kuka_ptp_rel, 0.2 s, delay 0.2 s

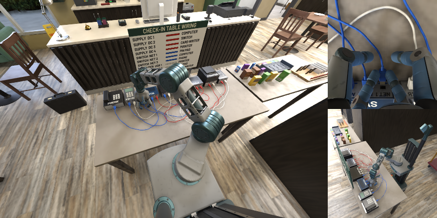R joints 47 -79 45 79 1 56 -14, 575 132 39, 2 0 -100, 70 72 1, 40, tips 0 -37 158, 37 0 157, 0 21 159, -20 0 159. Torso joints 577. Base. Head -17 54. Camera 10 141 719, 56 -17 -81, -30 -95 0

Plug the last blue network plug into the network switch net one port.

PTP_REL {A1 -1.03, A2 1.59, A3 0.76, A4 -1.42, A5 -0.06, A6 0.68, A7 -1.05}
GRIP(25.1)
